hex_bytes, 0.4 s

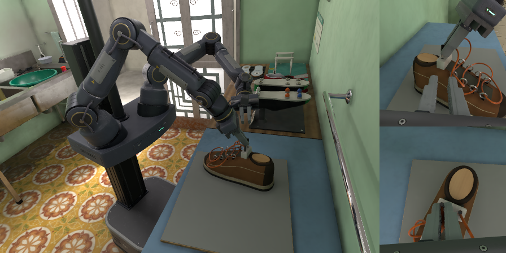R 140 500 667, 52 85 -6, -12 0 -99, 5. L 168 487 787, -14 31 -94, -98 8 17, 14. Base. Camera 672, -6 53 85, 99 11 0

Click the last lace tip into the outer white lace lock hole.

7D87FB845800800800FFB800800800800800800DF1800800800
